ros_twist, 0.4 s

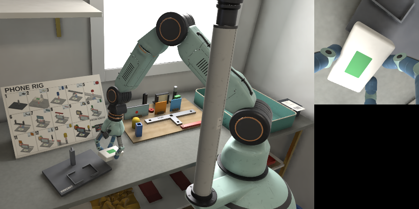R 364 335 59, -7 19 -98, 94 35 0, 53, tips 0 -46 147, 21 20 143, -20 20 143. Base. Camera -467 620 772, 75 -45 -48, -47 -88 8

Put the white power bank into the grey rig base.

twist: {linear: {x: -0.031, y: 0.100, z: 0.000}, angular: {x: -0.09, y: -0.02, z: -0.02}}
gripper: {position: 0.038}
thumb: {thumb_x: 0.000, thumb_y: 0.000, thumb_z: 0.000}
index: {index_x: 0.003, index_y: -0.003, index_z: 0.000}
middle: {middle_x: -0.005, middle_y: -0.001, middle_z: 0.000}
cmd_vel: {linear: {x: 0.000, y: 0.000}, angular: {z: 0.000}}
